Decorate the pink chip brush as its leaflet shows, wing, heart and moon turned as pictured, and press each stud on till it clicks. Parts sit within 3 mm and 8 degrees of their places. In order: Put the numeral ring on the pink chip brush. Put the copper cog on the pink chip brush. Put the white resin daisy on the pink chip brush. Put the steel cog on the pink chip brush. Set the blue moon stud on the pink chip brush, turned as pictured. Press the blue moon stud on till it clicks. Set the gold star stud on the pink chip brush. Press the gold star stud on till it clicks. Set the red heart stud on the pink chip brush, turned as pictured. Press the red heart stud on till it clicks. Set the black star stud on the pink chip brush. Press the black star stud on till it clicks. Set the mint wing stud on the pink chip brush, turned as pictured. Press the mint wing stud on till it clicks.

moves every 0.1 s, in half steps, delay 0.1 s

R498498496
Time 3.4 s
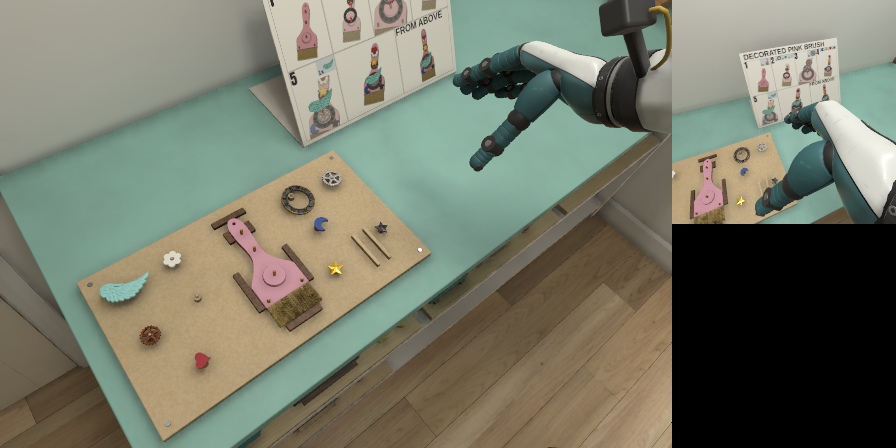C555 R548588347441581502501498600096t515488623i521606624m504606625r487607622l472604602e645518302

B499504501
B498513503
B496526505
R492494490 B494539508
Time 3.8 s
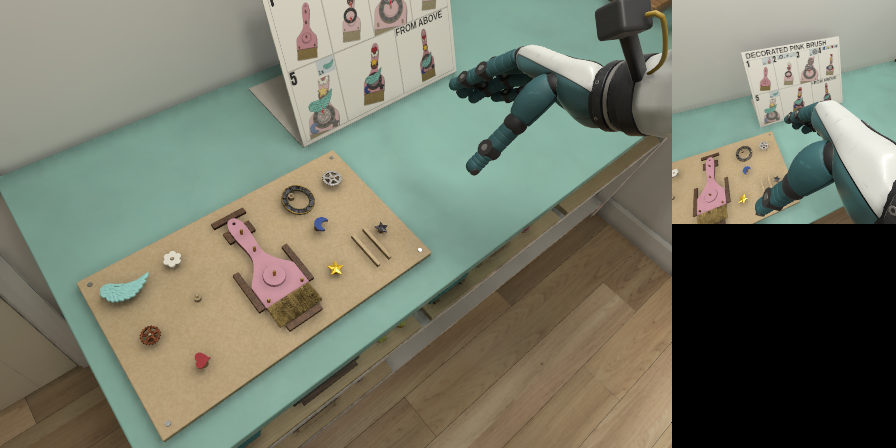C555 R545588344441581501500499600096t515488623i521606624m504606625r487607622l472604602e640517297

B492549510
B491555511
B491557511
B491555511
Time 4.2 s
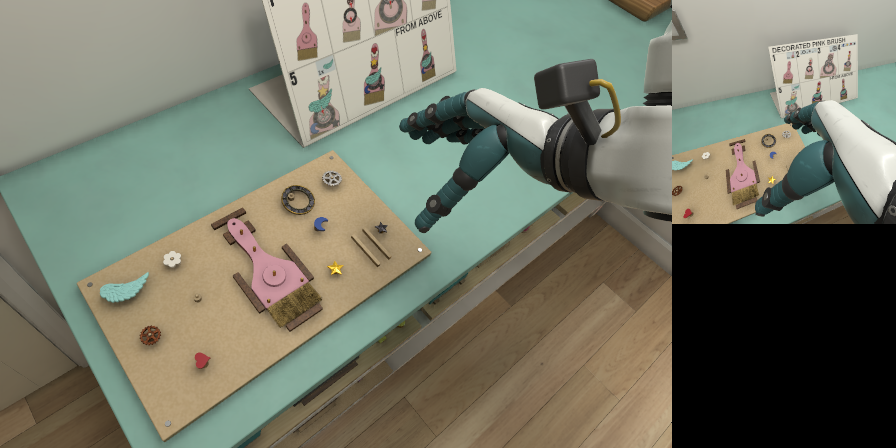C555 R527588322441581500497498600096t515488623i521606624m504606625r487607622l472604602e625517280

B491550510
B493541509
B495531507
R502498501 B497518504
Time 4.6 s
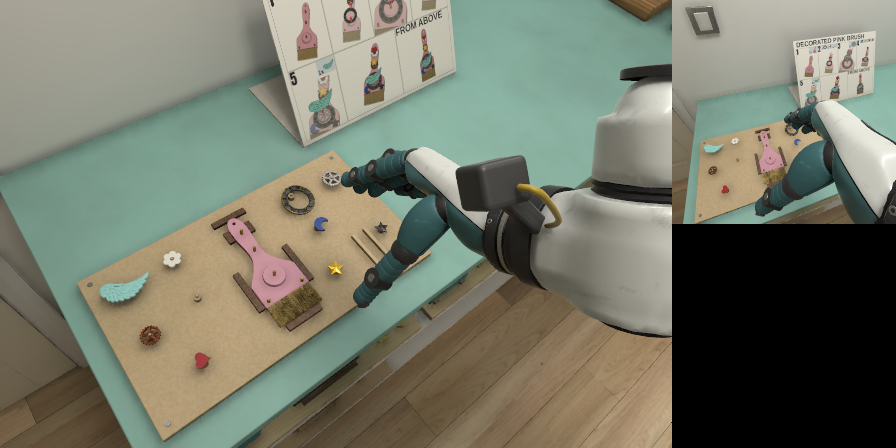C555 R514588305441581499495498600096t515488623i521606624m504606625r487607622l472604602e615519268

hold
hold
hold
hold
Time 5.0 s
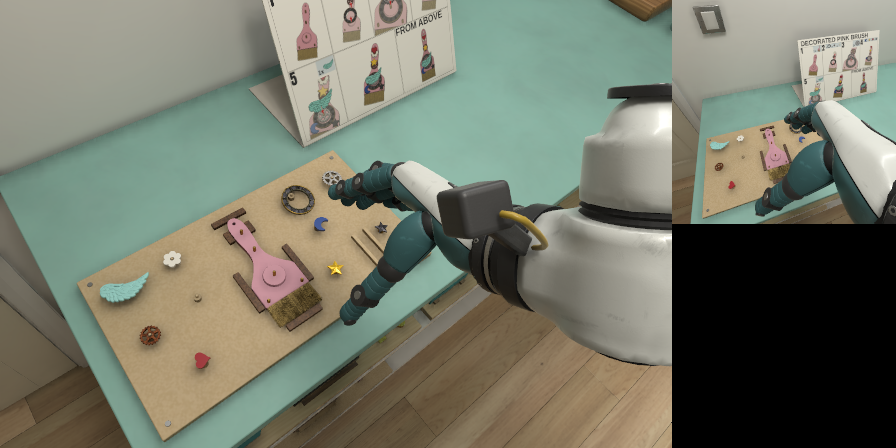C555 R514588305441581498494498600096t515488623i521606624m504606625r487607622l472604602e614519266

hold
hold
hold
hold
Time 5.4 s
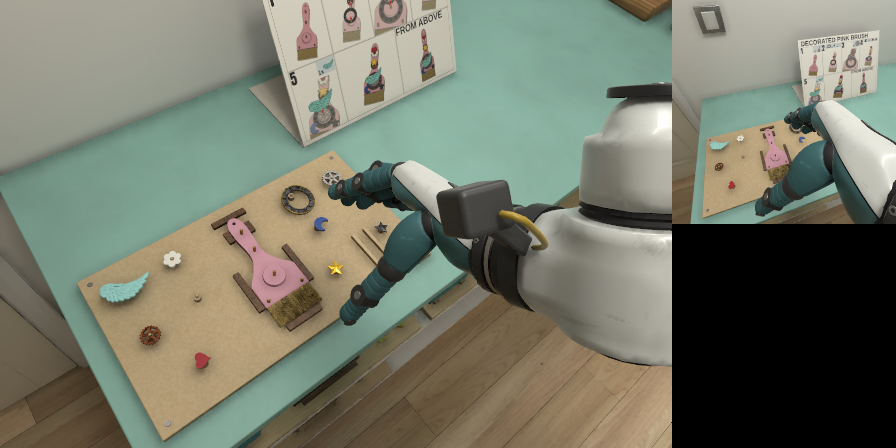C555 R513588304441581498494498600096t515488623i521606624m504606625r487607622l472604602e613518265

hold
hold
hold
Ri499500500m500495500r500499500
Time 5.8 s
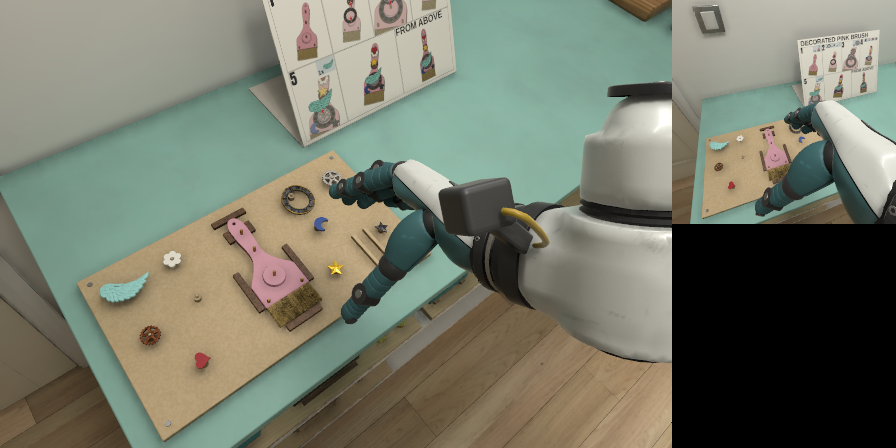C555 R513588305441581498494498600096t515488623i521606624m504606625r487607622l472604602e613518266

Ri497500500m500471496r500482501l500495503
Ri495500500m501446477r501452490l503467506
Ri495500500m502447460r502437461l507440489
Rm502468455r502455449l507442460
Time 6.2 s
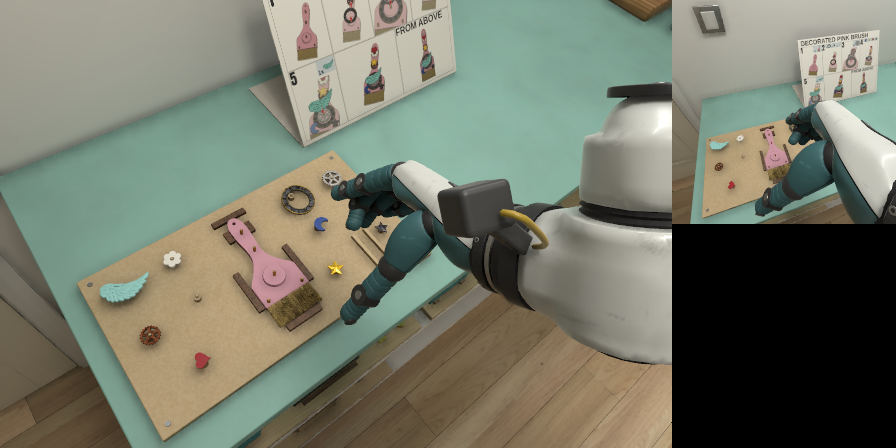C555 R513588305441581498494498600081t515488623i517605624m505564613r488572618l474584609e613518266

Rr501481459l502469454
Rl501494469
Rm500499496r501500496l501501491
Rr501500498l501500498
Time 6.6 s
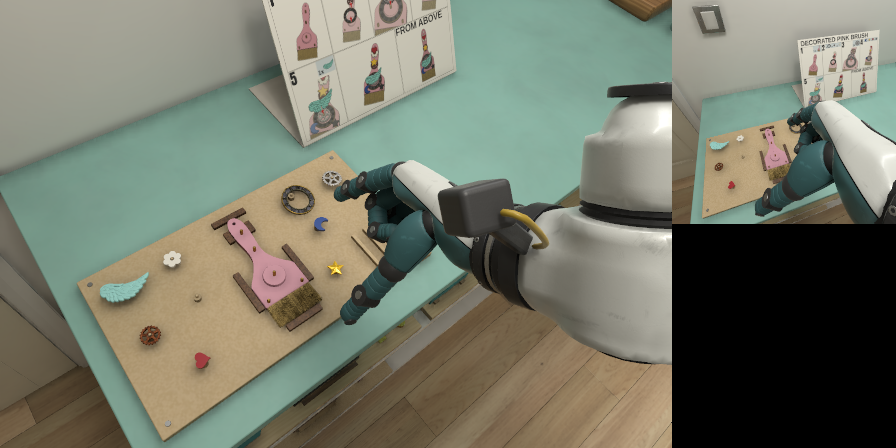C555 R513588305441581498494498600072t515488623i515605624m506544575r490540570l479539562e613518265

Rr501500498l501500498
Rr500500498
Rr500500498
Rl500500499
Rr500500498
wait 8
R496498495499500502500
R494500494495502504500
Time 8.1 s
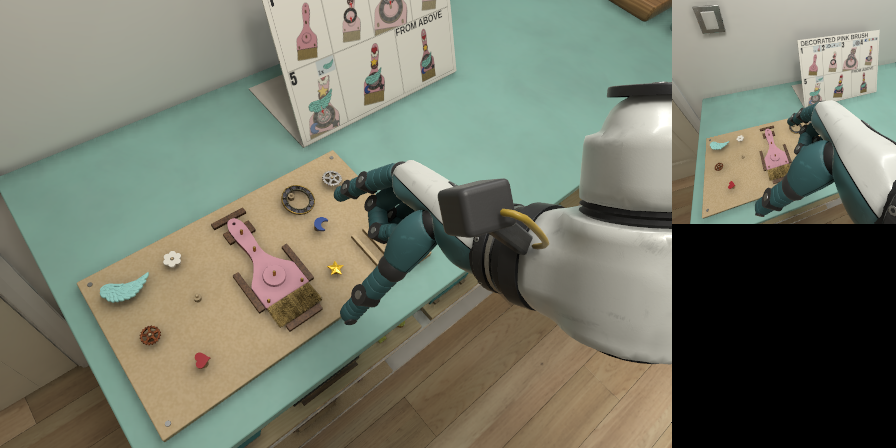C555 R513588305441581498494498600072t515488623i515605624m506543574r490540566l479539560e613518266

R491502492490504508500
R489504491486506510500
R486504489483508513500
R481504488479510515500
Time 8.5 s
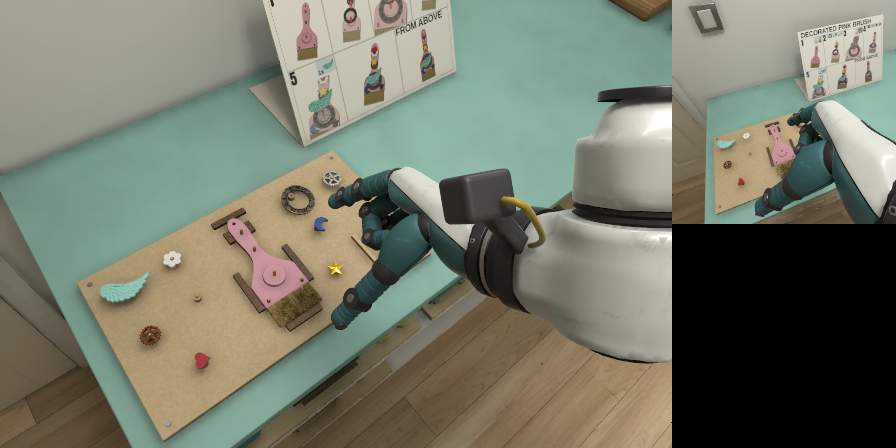C555 R512589303436577494497505600072t515488623i515605624m506543574r490540566l479539560e613518267

R478506486474512519500
R478506486472514522500
R476508485466518524500
R475506484462520526500
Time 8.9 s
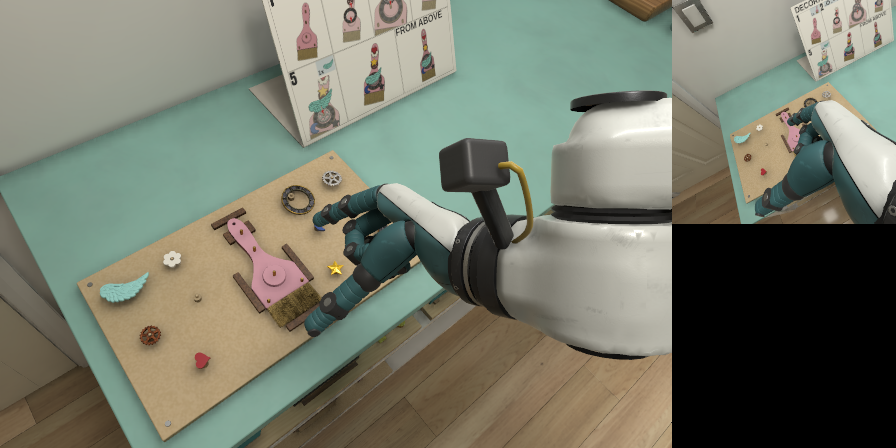C555 R506590300424564486505527596072t515488623i515605624m506543574r490540566l479539560e611519269

R473508483460522526500
R474506486456524529500
R473508487450526530500
R473506490447528531500
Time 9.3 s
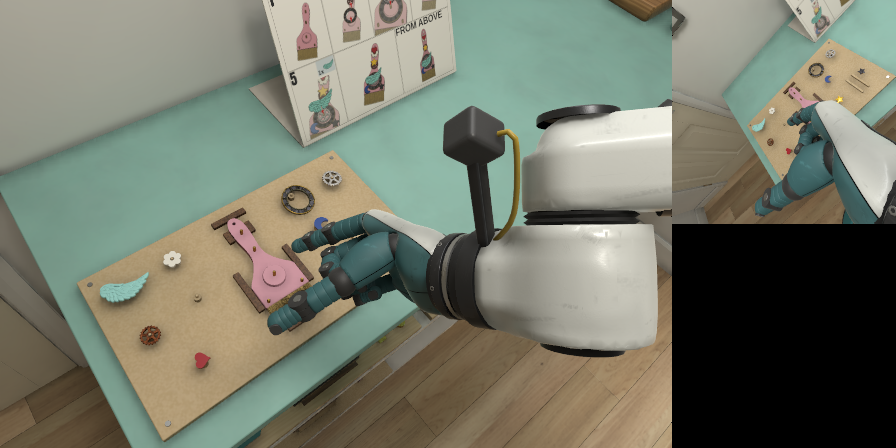C555 R501591298411542484512558581072t515488623i515605624m506543574r490540566l479539560e608521273

R473508490445532531500
R474508493440534531500
R474508496436536533500
R477510502435538532500
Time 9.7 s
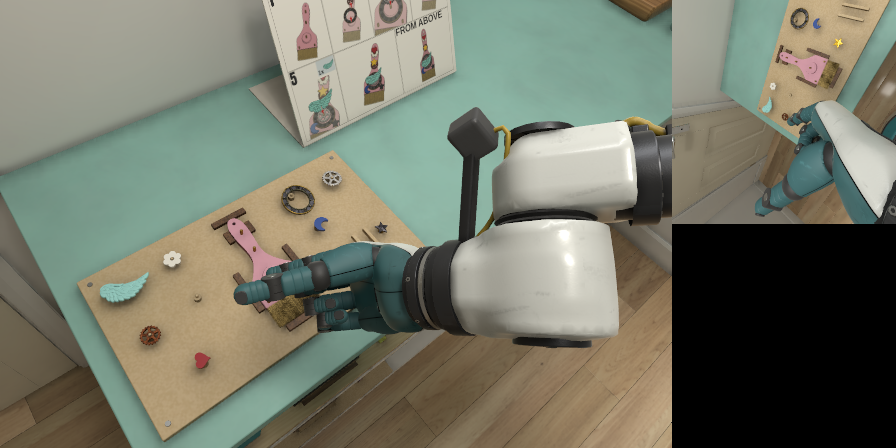C555 R495592297402519492512584552072t515488623i515605624m506543574r490540566l479539560e605523277

R479512503430542532500
R481514507428544532500
R484514511425546533500
R486518515423546532500
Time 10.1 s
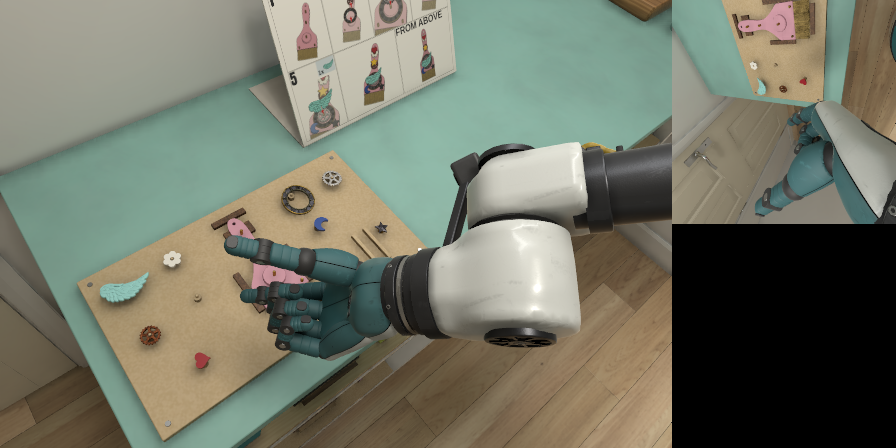C555 R491595301403497522496600497072t515488623i515605624m506543574r490540566l479539560e602528283

R489520517421548531500e496534528
R493524519420550532500e493530526
R494526520420550532500e494532525
R496530521421550531500
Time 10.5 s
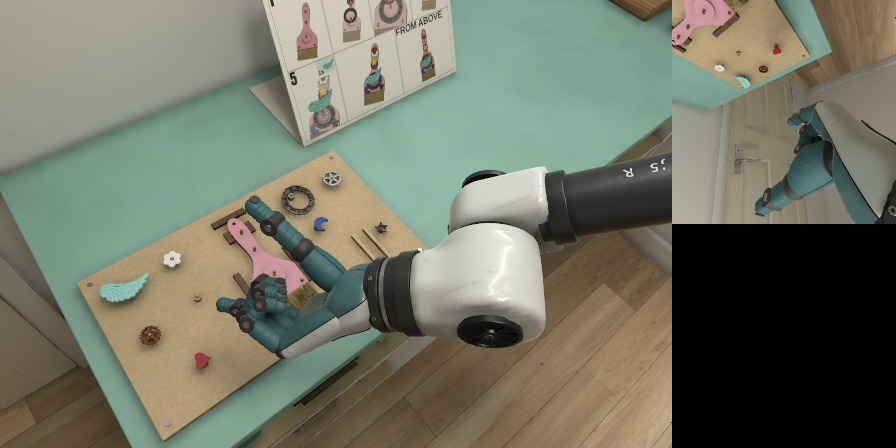C555 R489600307417499556466580451072t515488623i515605624m506543574r490540566l479539560e599533288

R499532523420550532500
R503532525422550533500
R506534528422550533500
R509536527425550533500
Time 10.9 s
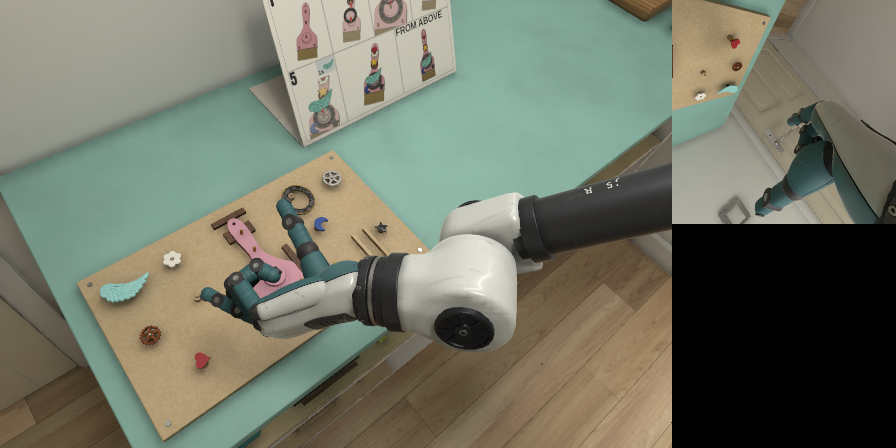C555 R491608314439521577431535436072t515488623i515605624m506543574r490540566l479539560e597539293

R509536527426550534500
R511538528428550535500
R514538530430550536500
R517536530434550536500
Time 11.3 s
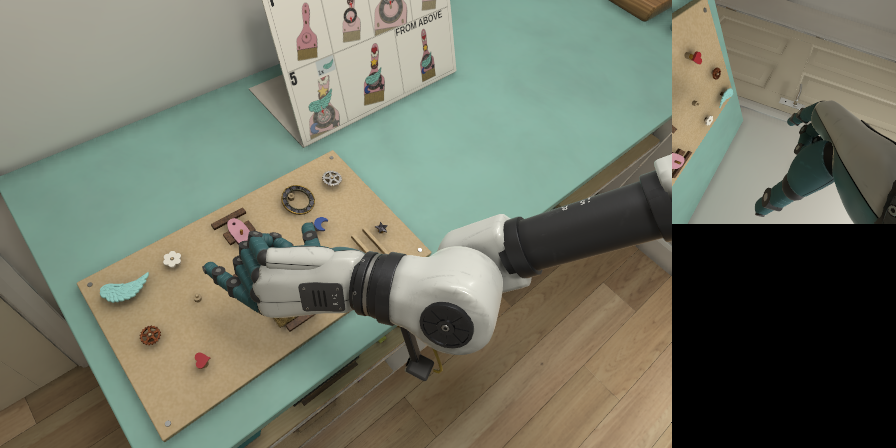C555 R493617320457545578411492455072t515488623i515605624m506543574r490540566l479539560e596543295

R520536529439548537500
R521536530444546536500
R524536529447546535500
R524534529451546536500
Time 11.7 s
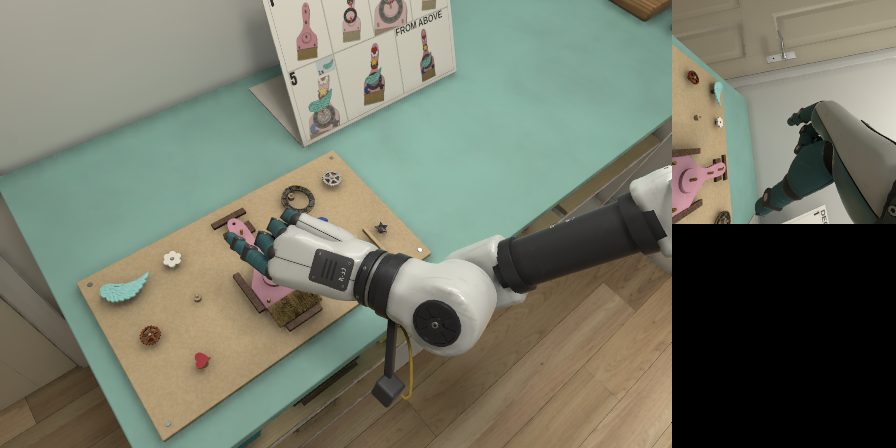C555 R498627327467569564411455503072t515488623i515605624m506543574r490540566l479539560e596551299

R527530529454544535500
R528528527460542534500
R531528526465540532500
R531528526469538530500
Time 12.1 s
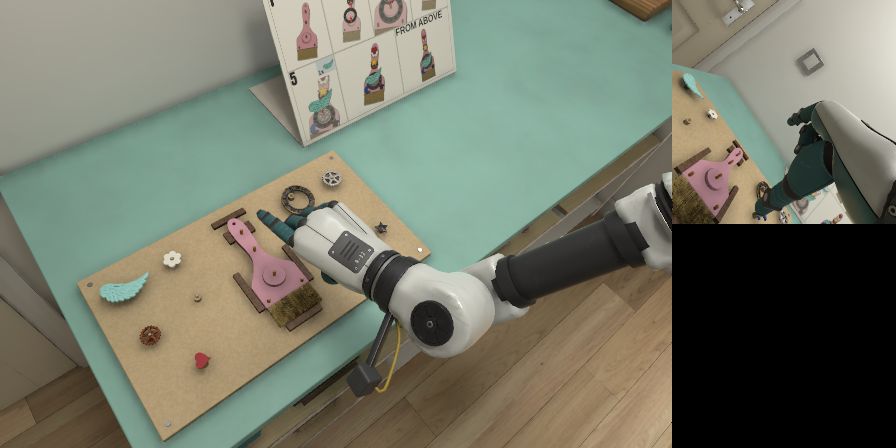C555 R503633332466578553428443538072t515488623i515605624m506543574r490540566l479539560e596555300

R530524524472536530500
R529520521476534527500
R529518518479530525500
R529518518483528523500
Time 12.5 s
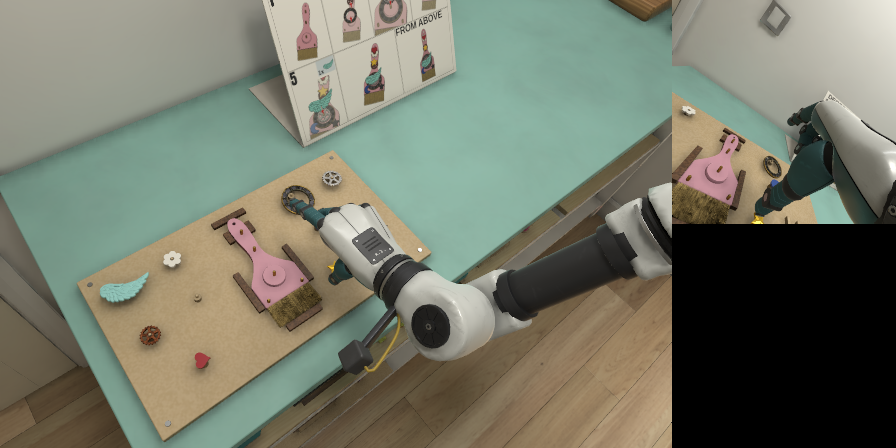C555 R510639337462580546455440567072t515488623i515605624m506543574r490540566l479539560e596560301

R527516517484526521500
R525512513487522518500
R521508511490520515500
R519506507493516512500
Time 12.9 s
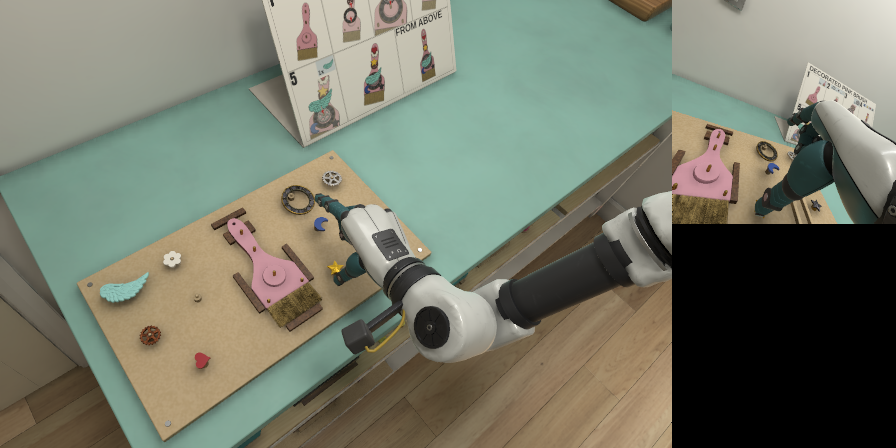C555 R515643341458579544475443578072t515488623i515605624m506543574r490540566l479539560e597562302

R513506506495512508500
R510504504496508507500
R506500502498506506500
hold
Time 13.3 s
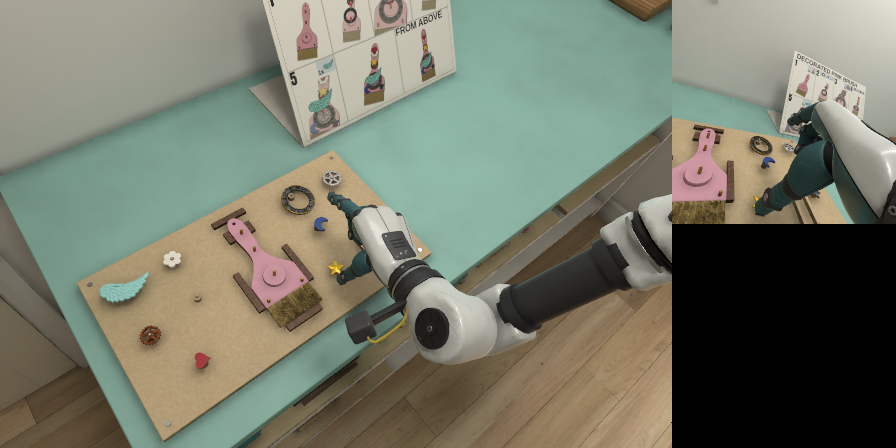C555 R517644342457578545483445581072t515488623i515605624m506543574r490540566l479539560e596563302

R502496497500502500500
hold
R499496497
hold
hold
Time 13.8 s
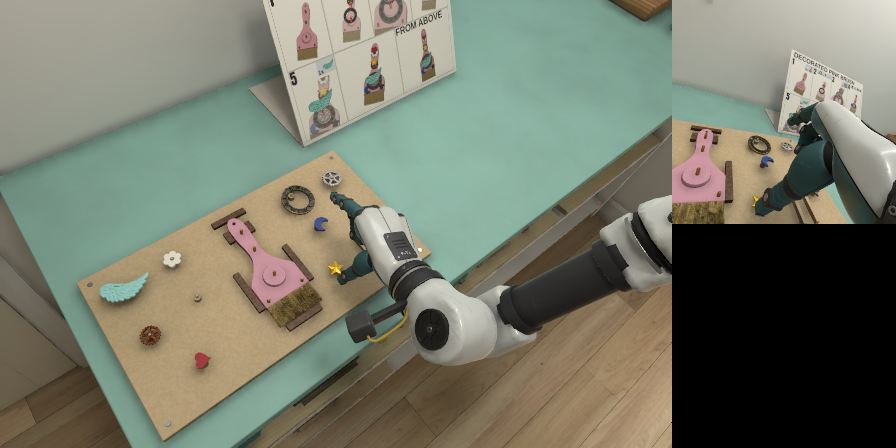C555 R517644342457578545485445582072t515488623i515605624m506543574r490540566l479539560e596563302

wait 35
R503494499
R508492503502502501500
R514488509503504499500
R520486513503504499500
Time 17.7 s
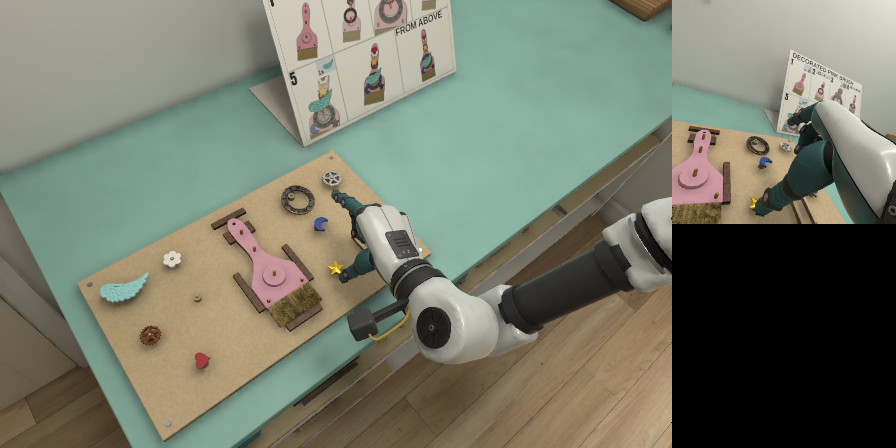C555 R519643343458578546486444582072t515488623i515605624m506543574r490540566l479539560e598564302

R525484516504506498500
R530482519504508498500
R532482520504510498500
R537482521504510498500
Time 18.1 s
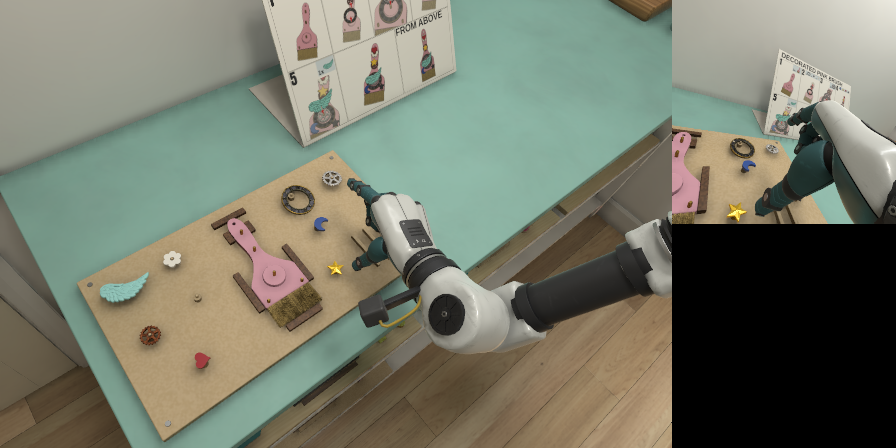C555 R524641347461578549488443581072t515488623i515605624m506543574r490540566l479539560e605566300

R542482520504510498500
R545482519503510499500
R543486518503510499500
R541490517503510499500
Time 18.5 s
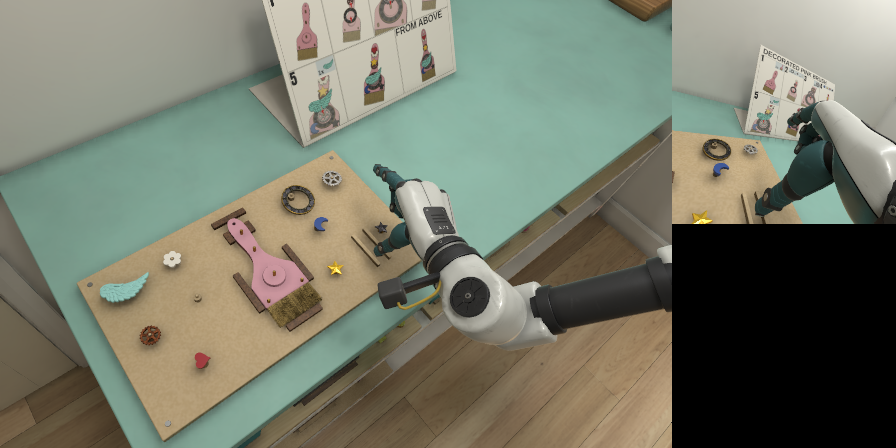C555 R532638352465577553493441581072t515488623i515605624m506543574r490540566l479539560e617573296

R539494513502510501500
R537496509500510500500
R535500505500508500500
R528504501497506501500
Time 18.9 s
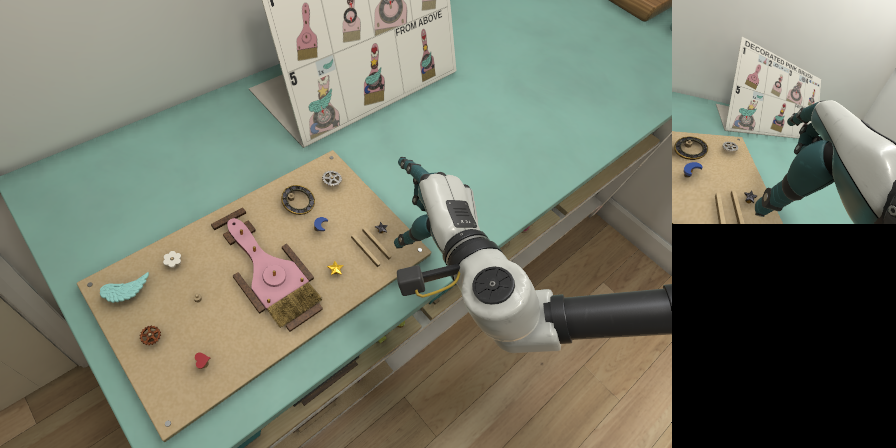C555 R541638355469577556499441581072t515488623i515605624m506543574r490540566l479539560e627584290

R520510498496506502500e527596453
R510512495498504503500e512590458
R504512493498502503500e502590459
R495514490497502505500e494598454
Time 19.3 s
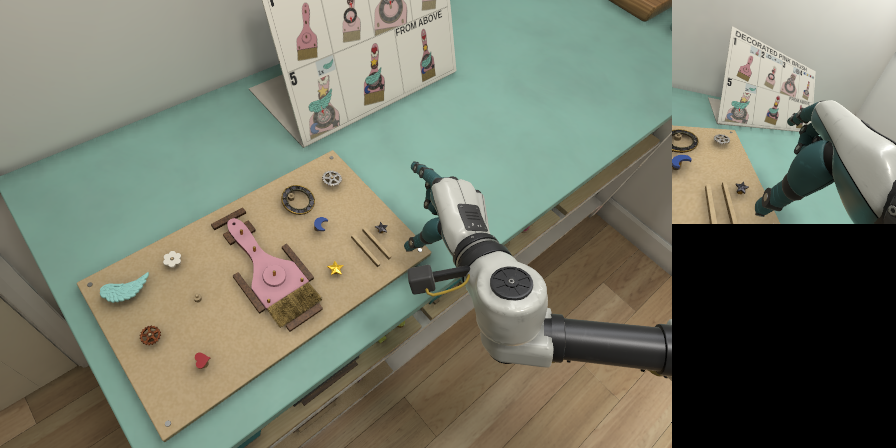C555 R545640355470578555502443582072t515488623i515605624m506543574r490540566l479539560e633603281

R487514487497500505500e483594456
R480516487497498505500e474590460
R474510486497496505500e467580462
R467510484497496505500
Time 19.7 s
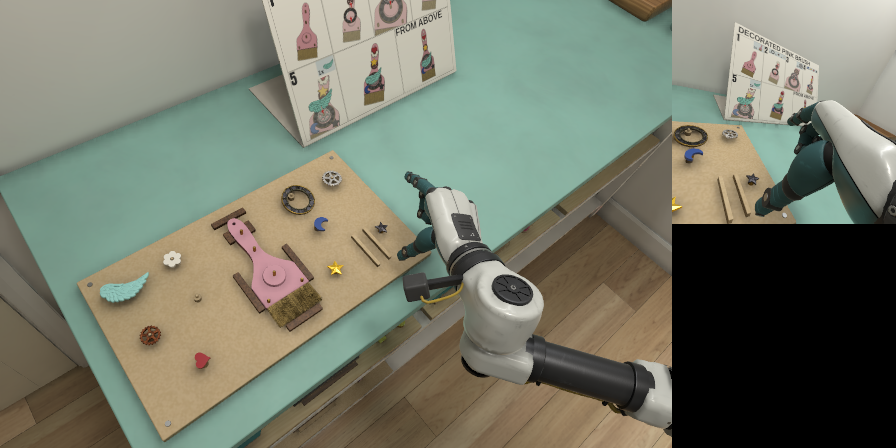C555 R541644352467579552503446584072t515488623i515605624m506543574r490540566l479539560e628627270

R464506482497494505500
R463504484500494504500
R463500484500494504500
R462500485500494504500
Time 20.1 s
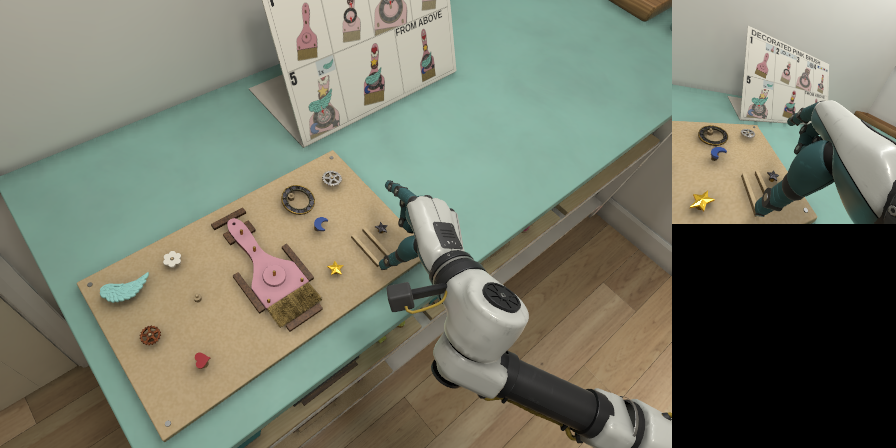C555 R534645349462578550502447585072t515488623i515605624m506543574r490540566l479539560e618641263

R463498484500494504500
R466496486500494504500
R473494487500496504500
R478494491500496504500
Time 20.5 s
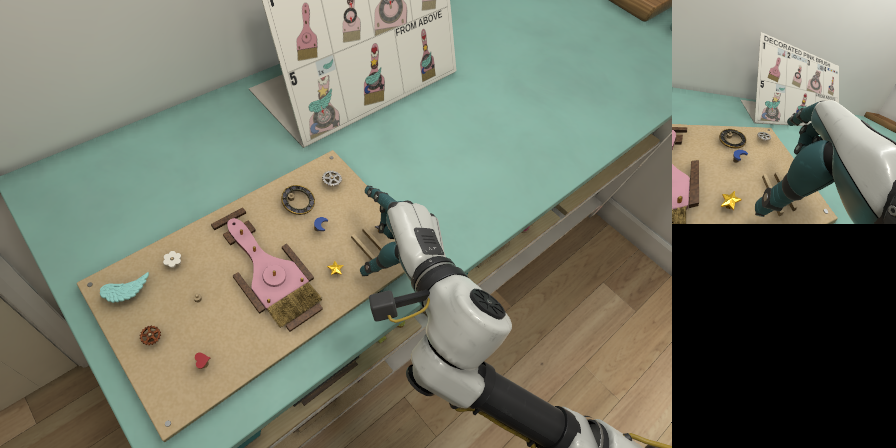C555 R527645347458577548500448585072t515488623i515605624m506543574r490540566l479539560e612647260

R482496491
R489494495
R495496497
hold
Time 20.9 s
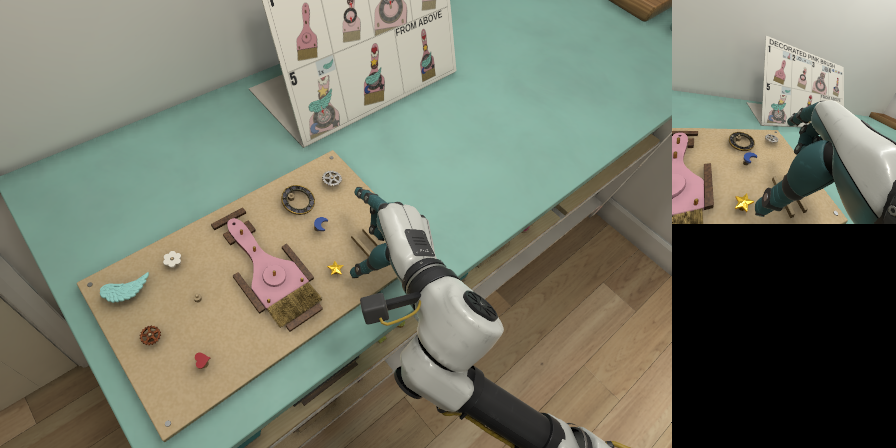C555 R524645346457577547500448585072t515488623i515605624m506543574r490540566l479539560e607650258

hold
R499496497
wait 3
R499494494
hold
hold
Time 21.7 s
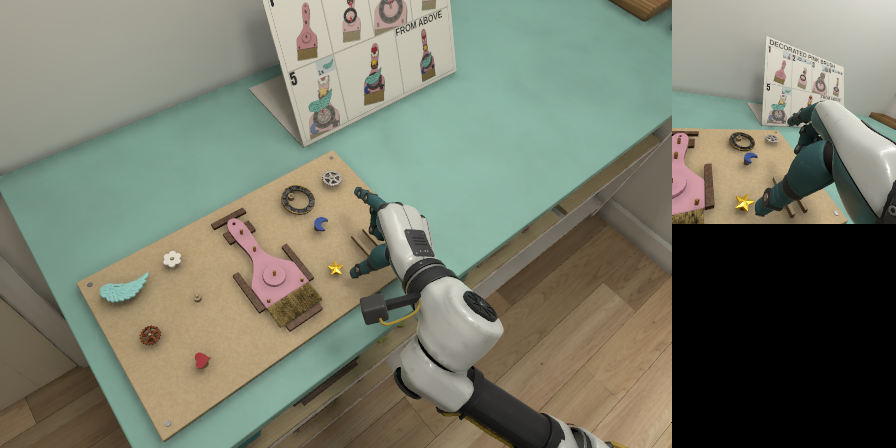C555 R524645345457577547500448585072t515488623i515605624m506543574r490540566l479539560e607650258

R499496497
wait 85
R491500511496502502500t500503501i500494501
R478506527489504502500t500512501i500483498
R461510546481508504500i500483497
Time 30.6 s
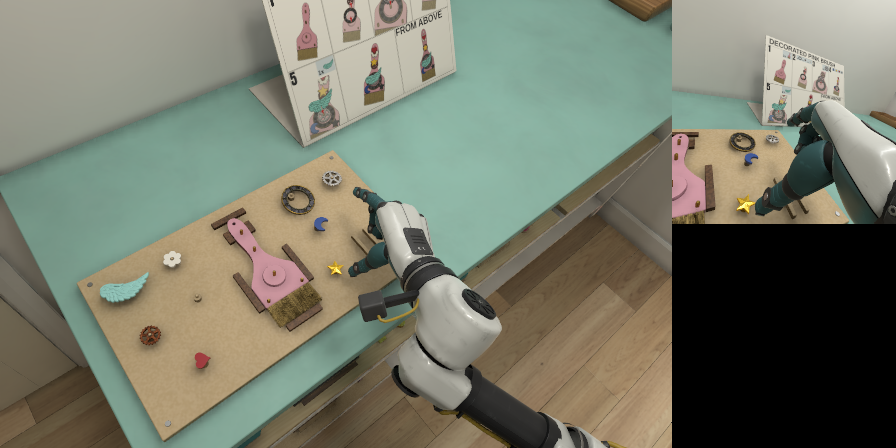C555 R523646348456578545502451587064t515492624i515597625m506543574r490540566l479539560e602651259

R451514559475512503500t500512500
R447514566469514504500t500509496i500496496
R448514567466514505500t500506497
R452514562465514506500t500505495i499500500
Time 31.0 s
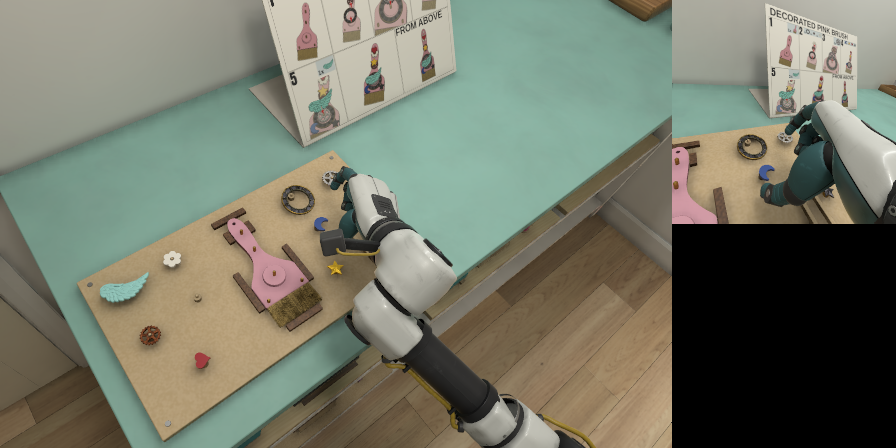C555 R512650361457585532511470595043t515506622i515585619m506543574r490540566l479539560e580650267

R454516558465514506500t500503502i500496500m500500499r500501499l500500499
R460518553468516506500t500499501i500500499m500500501r500501500l500501500
R466522542471514505500t500500498i501500500m500500501
R477524528479510503500t498500496i500502500m500500501
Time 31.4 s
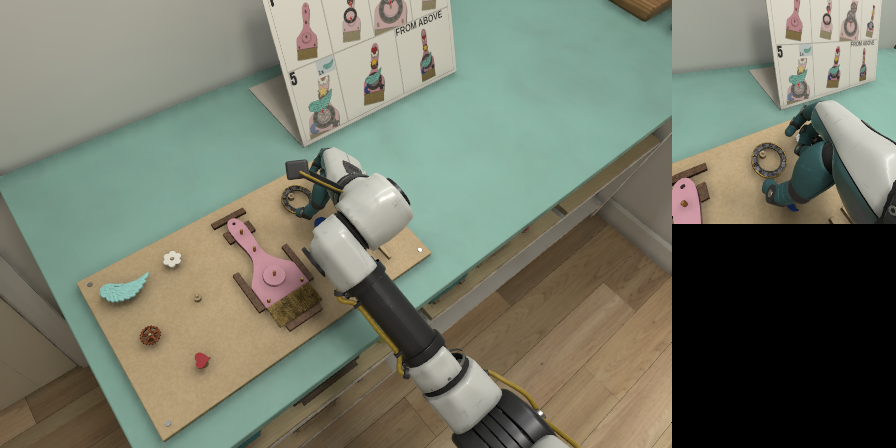C555 R504655371456588515521494598042t516507622i515585619m506543575r490541566l479539559e562642276

R489524514487506501500t498500497i500501500
R498514503t500500498l500499500
R500504500
hold
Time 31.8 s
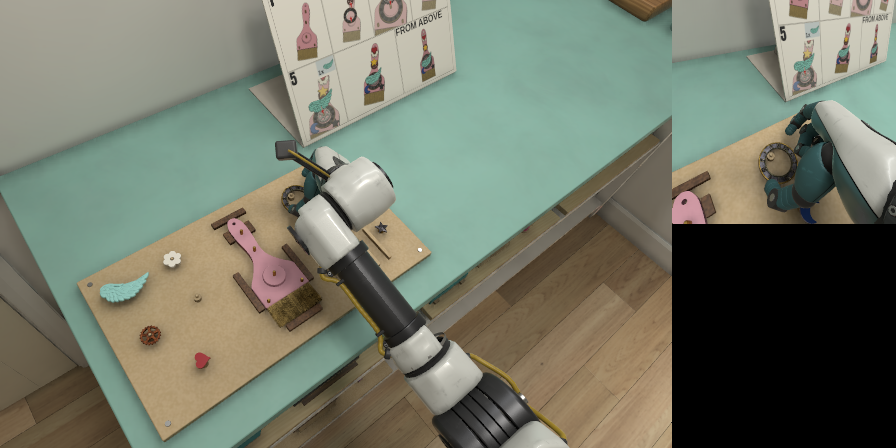C555 R502658373455589511523500597042t515508618i515586619m506543575r490541566l479539560e559640277

R499496497
hold
R500496500t500503496i500497496
R499498509499500502500t500504500i500496500m500500499r500500499l500500499
R500500514t500501498i500498495r499500500l500501500
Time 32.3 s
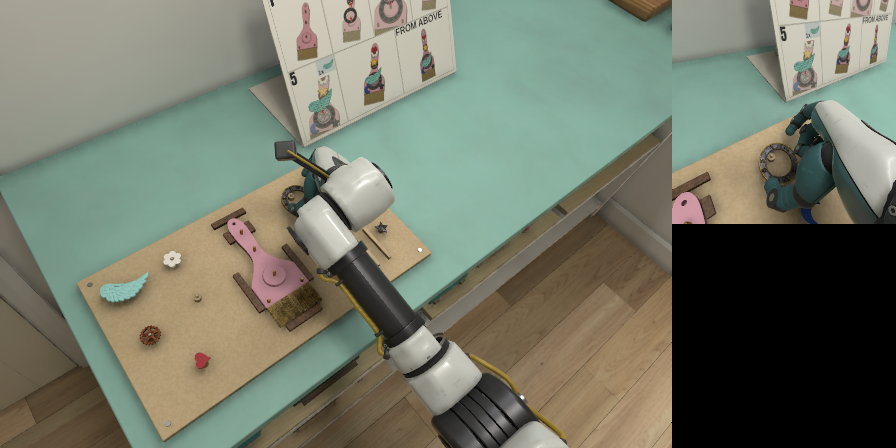C555 R502659374455589511524500597038t515511616i515583617m506543575r490541566l479539560e558639278

R500502512t500501500i500499500
R501502506500502500500t500504499i500496499m500500498r500500499l500500499
R500498500t499500500i499500500m500500501r500499500l501500500
Rt500502500i500497499m500500499r500500499l501500499
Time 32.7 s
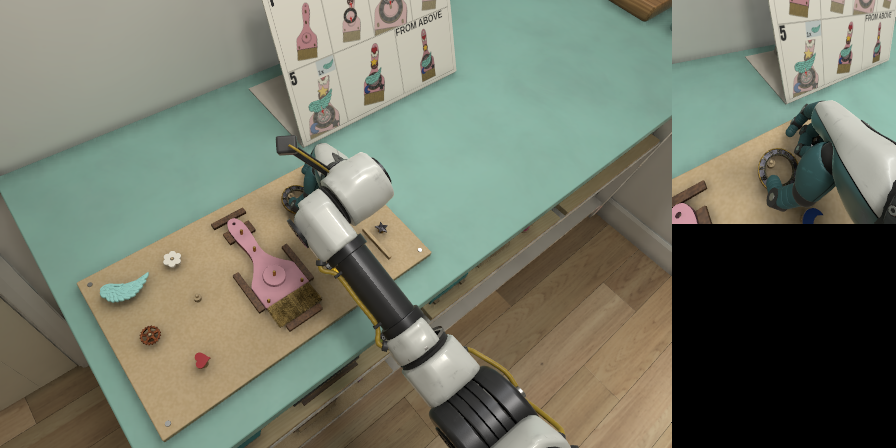C555 R502660376455589511524500597034t515512616i515580616m506543574r490540565l479539559e558638279

Rt500505499i501495498m500500497r500500497l501500498
Rt500499497i500502498m500500501r500500501l500500501
R499498497t500499499i500502500m500500501r500500501l500500501
R499504497506500499500t500496498i500505499m500500503r500500502
R500510496510498499500i500502499
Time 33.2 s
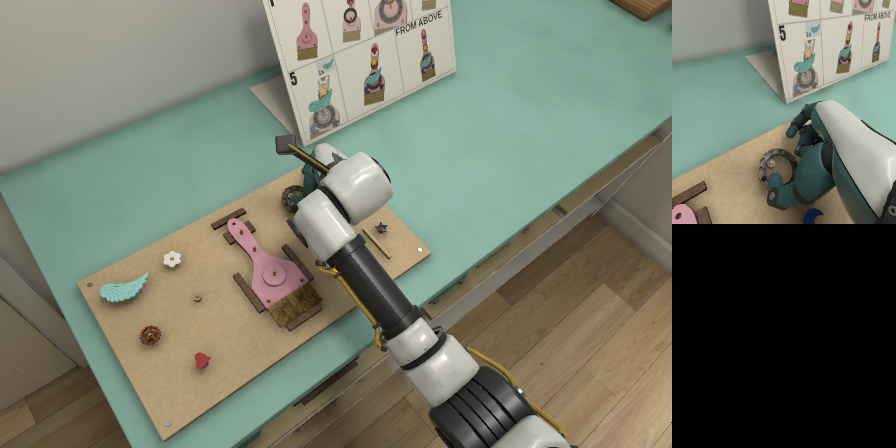C555 R502660376455589511524500597034t515513614i515581614m506543574r490540566l479539559e557638278

R500516496517498496500
R502520497521500497500
R500528496515500498500
R500534496
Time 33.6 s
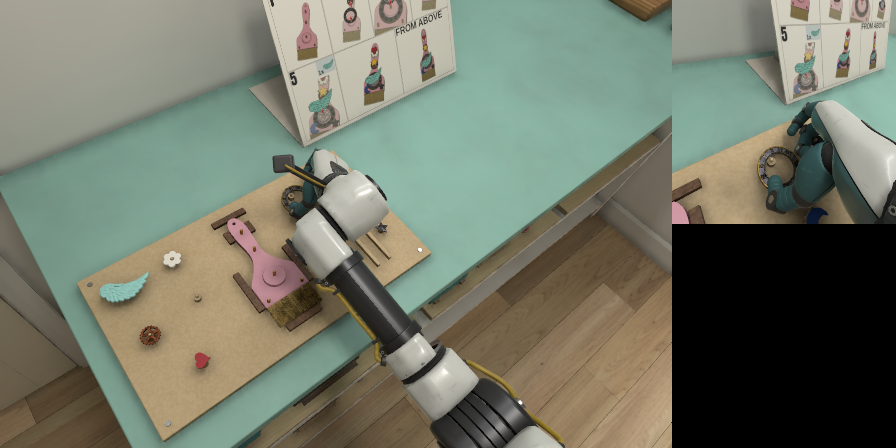C555 R502664377457588521524488596036t516512612i515582613m506543575r490540566l479539559e559642274

R501538498
R501542498t496498501
Rt495497503
R500538500t495496504
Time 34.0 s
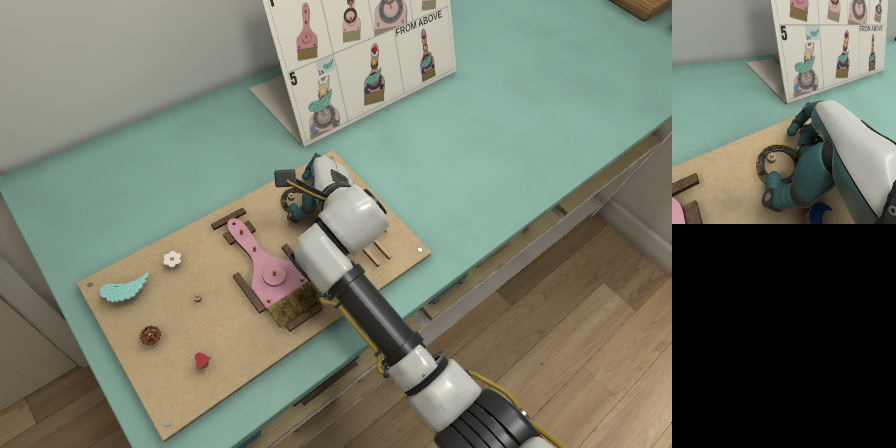C555 R502665376455587522523487596034t520514609i515582613m506543575r490540566l479539559e559642274

hold
Rt493495505
hold
R499528497t492495505
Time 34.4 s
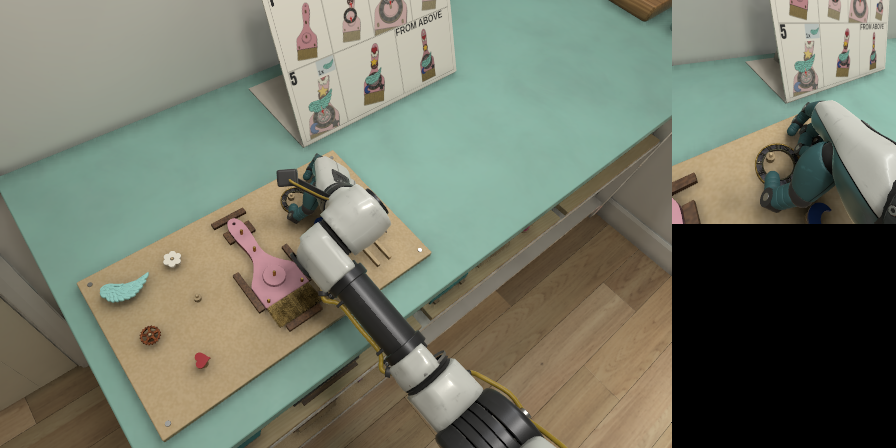C555 R502665376455586522523488597035t521513609i515582613m506543575r490540566l479539559e560642275

R502514497t491495505
R518500490497502493500t490494505
R543484477493502496500t489494503
R565472465490502496500t488494501
